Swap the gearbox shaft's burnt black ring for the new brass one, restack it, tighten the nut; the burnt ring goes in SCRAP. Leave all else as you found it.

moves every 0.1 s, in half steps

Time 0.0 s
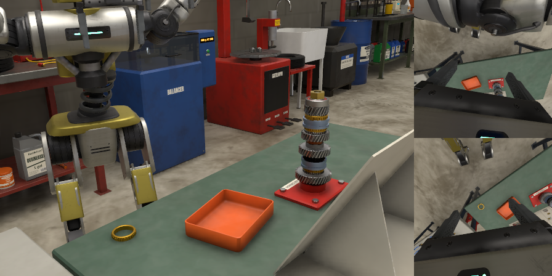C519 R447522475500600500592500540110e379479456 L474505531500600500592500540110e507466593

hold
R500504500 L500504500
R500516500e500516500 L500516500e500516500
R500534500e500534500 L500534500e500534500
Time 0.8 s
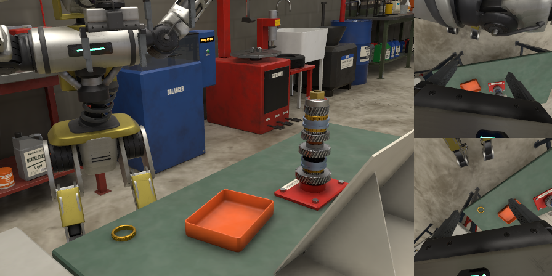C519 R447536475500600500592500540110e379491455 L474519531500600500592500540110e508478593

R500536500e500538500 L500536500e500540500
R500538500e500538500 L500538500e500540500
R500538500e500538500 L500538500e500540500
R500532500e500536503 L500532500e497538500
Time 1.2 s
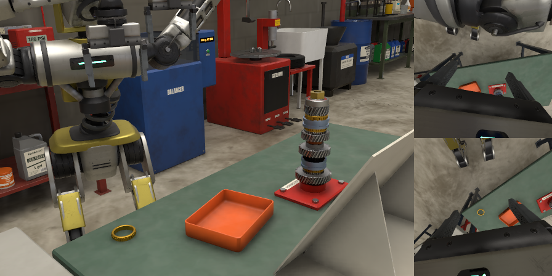C519 R447544475500600500592500540110e378500455 L474527531500600500592500540110e508486593

R500518500e500526503 L500518500e494526500
hold
hold
hold
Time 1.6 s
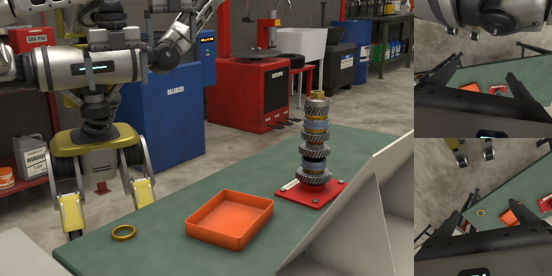C519 R447545475500600500592500540110e379503456 L474528531500600500592500540110e507490593

R500502500
hold
L500500500
R503504506506500497500
R508510515514498494500
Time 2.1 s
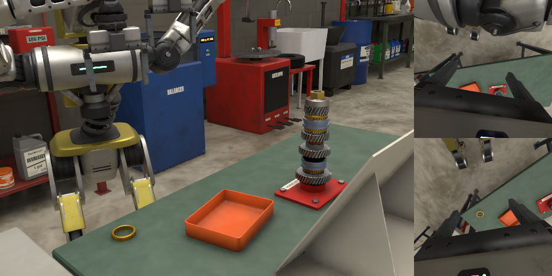C519 R447546476502600503592497540110e378503455 L474528531500600500592500540110e507490593

R514514523522496490500e491516489
R519516533530496484500e487520485
R522516541537496480500e482532478
R526512548544498475500e479542475
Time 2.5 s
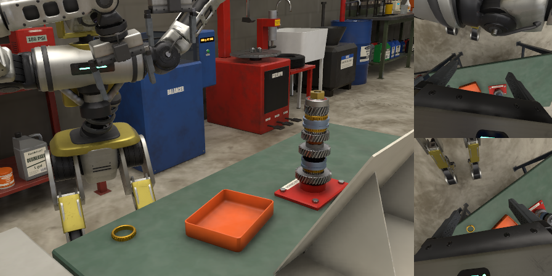C519 R452550484514595528589476539110e376509452 L474528531500600500592500540110e507490593

R532502551553502472500e476548476
R535490551558506469500e472554474
R536478544564512466500e466560475
R538468532565520464500e462566476
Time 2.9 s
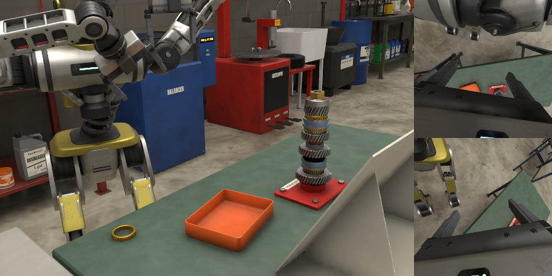C519 R460547494537567564580442514110e370520446 L474528531500600500592500540110e507490593

R540458515568528464500e461568481
R539454493568534467500e457570485
R539456466567542471500e453572489
R535464440565548476500e453572495
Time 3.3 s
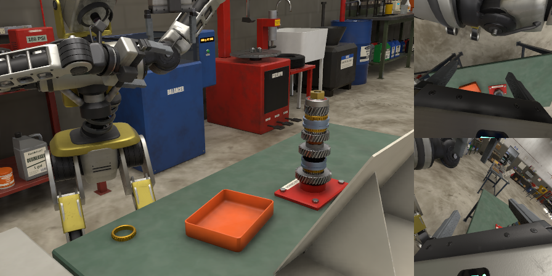C519 R468537491568519570561432460110e361535443 L474528531500600500592500540110e507490593

R529480418563552482500e456570501
R521500400558556490500e452566505
R512520392554560498500e451558509
R501542390548558503500e452556514
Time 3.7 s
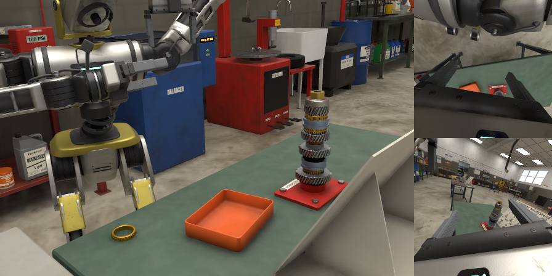C519 R472539469593490536529457415110e351549444 L474528531500600500592500540110e507490593

R491562391544554511500
R483576400540552515500
R475584415535546518500
R468586431531540520500e465530517
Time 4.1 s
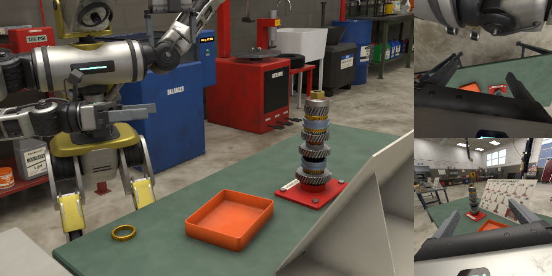C519 R468556448600497497497486401110e341559448 L474528531500600500592500540110e507490593

R468580443526534521500e471526517
R470572459521526519500e477518514
R475558471515520516500e482514511
R481542482510514512500
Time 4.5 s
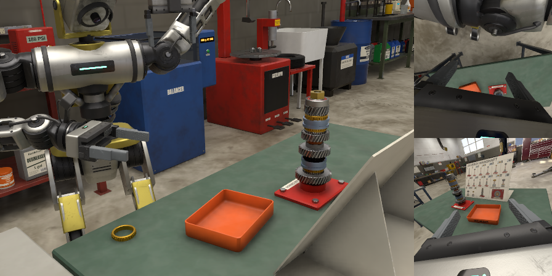C519 R461570439597513479479499402110e336564451 L474528531500600500592500540110e507490593

R488522492505508507500
R496508496503502503500
hold
R500500500500500500500
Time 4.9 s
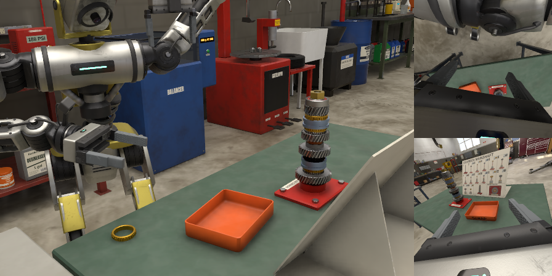C519 R460572439596515478478500403110e335564451 L474528531500600500592500540110e507490593

hold
hold
L501498499499500501500
L504494498497498503500
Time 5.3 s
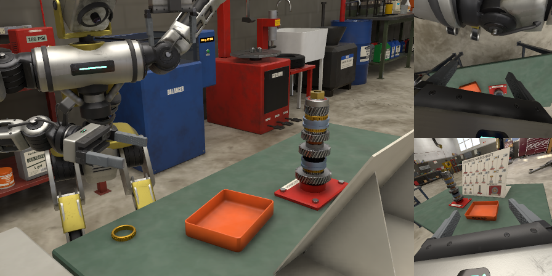C519 R460572439596515478477500403110e335564451 L475528531499600499592501540110e507490593

L507490495492494506500
L512484492488492510500
L517478491485490513500e512526519
L524472489482486516500e511530524
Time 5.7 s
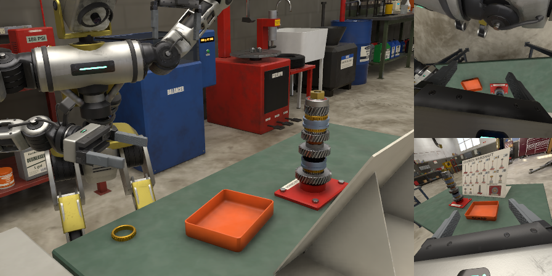C519 R460572439596515478477500403110e335564451 L478524529491599489588513546110e510494596

L529468489477484519500e518538525
L535466488476484524500e525548523
L542462490474484528500e526554519
L549460488473484530500e529560516
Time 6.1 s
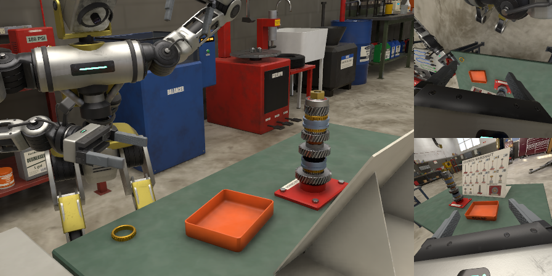C519 R460572439596515478477500403110e335564451 L486516526474591468577539551110e515505601

L556462489472484534500e533564508
L563464487472484537500e537570501
L569468484473484538500e538574491
L570474480476486541500e537572480
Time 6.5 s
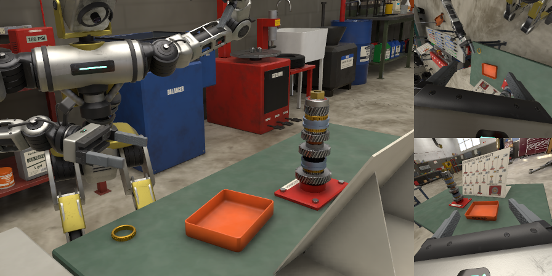C519 R460572439596515478477500403110e335564451 L500508523455572447555569547110e523520601

L571478473478490542500e538570467
L568484464481494542500e540566453
L563490452486498542500e538560440
L555494439492500539500e536550428
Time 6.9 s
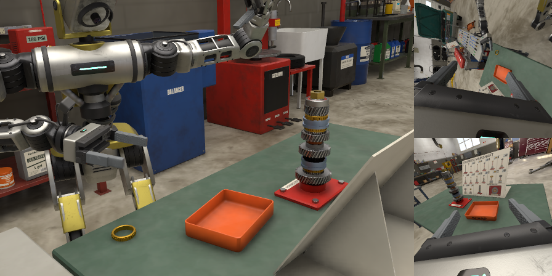C519 R460572439596515478477500403110e335564451 L515505514438547437527588539110e531535591

Re500500500 L546500426496502534500e532538418
Re500502500 L531504409500506530500e526524410
Re500502500 L514508396505508521500e519510399
Re500500500 L498522390512510511500e512496398
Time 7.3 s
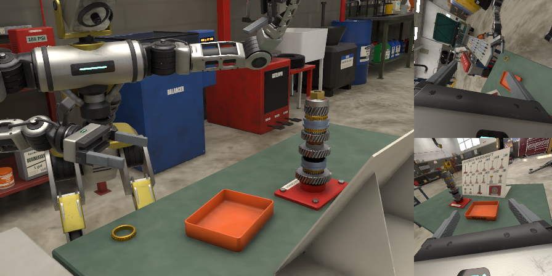C519 R460572439596515478477500403110e335564451 L521506494426535442511591540110e537541570

Re500500500 L484534390517512499500e504484404
L472546394519512488500e496476410
L466556404520514478500e490470413
L464564415520514469500e485466424
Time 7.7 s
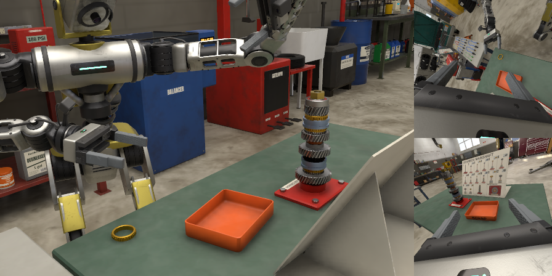C519 R460572439596515478477500403110e335564451 L514517471426551457526582552110e537536549

L465566425521514465500e480460430
L472564436521514462500e476458435
L478558447519512458500e473456440
L484550458519512458500e469456448
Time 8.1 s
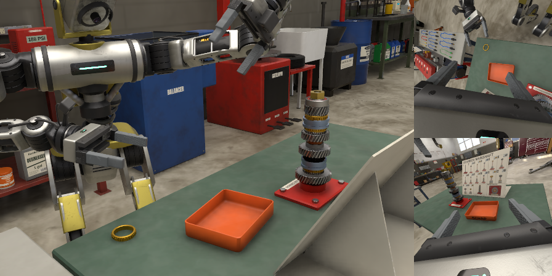C519 R460572439596515478477500403110e335564451 L508531458442577474554560559110e531527534

L491542468519510458500e467456453
L499532475516508458500e467460459
L505522480515506460500e466460466
L511514485514506461500e465460470
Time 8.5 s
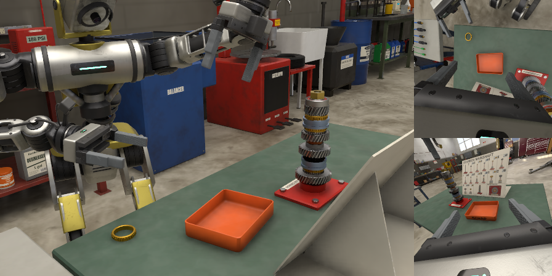C519 R460572439596515478477500403110e335564451 L509537452467594489572533561110e524517525

L515508489513504465500e468464476
L515502492510502468500e471468482
L515498495509502473500e474472484
L514494497509502476500e475478488
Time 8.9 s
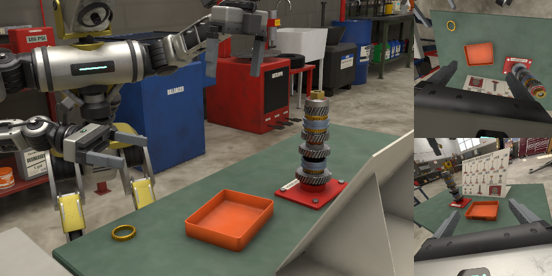C519 R460572439596515478477500403110e335564451 L512537451489599497578510561110e517510520

L511494497505500480500e481480491
L508494500504500484500
L507496501504500490500
hold
